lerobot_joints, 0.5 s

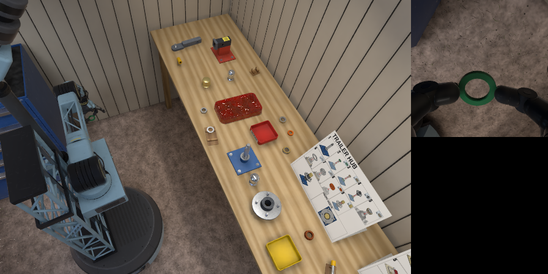R joints -87 85 -1 57 2 38 56, 113 815 409, 0 -1 -100, 87 49 0, 41, tips 0 -36 158, 30 95 176, 0 28 160, -30 95 176. Torso joints 380. Base. Camera 250 -709 2212, 26 46 -85, 89 -45 3
{"j1.pos": -87.0, "j2.pos": 84.6, "j3.pos": -1.3, "j4.pos": 57.5, "j5.pos": 1.8, "j6.pos": 38.2, "j7.pos": 55.9, "grip.pos": 27, "thumb_x.pos": 0.0, "thumb_y.pos": -35.9, "thumb_z.pos": 158.1, "index_x.pos": 30.3, "index_y.pos": 95.3, "index_z.pos": 175.8, "middle_x.pos": 0.0, "middle_y.pos": 28.3, "middle_z.pos": 160.0, "ring_x.pos": -30.3, "ring_y.pos": 95.5, "ring_z.pos": 175.7, "t1.pos": 380.3, "forward.pos": 0.0, "left.pos": 0.0, "turn_left.pos": 0.0}

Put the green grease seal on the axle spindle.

{"j1.pos": -86.9, "j2.pos": 85.0, "j3.pos": -1.3, "j4.pos": 57.1, "j5.pos": 1.8, "j6.pos": 38.2, "j7.pos": 55.9, "grip.pos": 17, "thumb_x.pos": 0.0, "thumb_y.pos": -31.0, "thumb_z.pos": 156.1, "index_x.pos": 30.3, "index_y.pos": 95.9, "index_z.pos": 175.1, "middle_x.pos": 0.0, "middle_y.pos": 21.5, "middle_z.pos": 156.9, "ring_x.pos": -30.3, "ring_y.pos": 95.3, "ring_z.pos": 175.8, "t1.pos": 434.8, "forward.pos": 0.0, "left.pos": 0.0, "turn_left.pos": 0.0}
